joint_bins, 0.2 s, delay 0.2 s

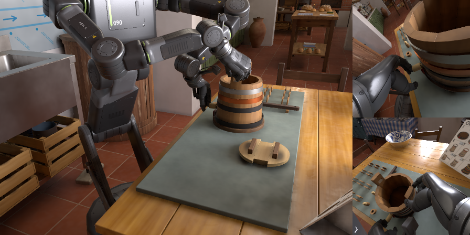R joints 61 -1 -65 74 -115 62 -135, 436 211 1020, -44 42 -79, 82 55 -17, 18, tips 16 24 124, 15 70 125, 6 45 63, -10 43 56, -22 41 51. L joints 80 26 -122 110 80 -96 -150, 294 200 866, 11 6 -99, 46 -89 0, 32, tips 15 -24 125, 20 -72 125, 6 -69 126, -10 -40 66, -21 -40 59. Torso joints 395. Base. Camera 1081 -592 1315, -71 57 -41, 64 77 -2

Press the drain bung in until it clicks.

128 129 128 129 128 128 128 0 128 128 128 128 128 128 128 128 128 128 128 128 128 128 128 125 125 128 134 128 126 138 79 128 128 128 128 128 128 128 128 128 128 128 128 128 128 128 128 128 128 128
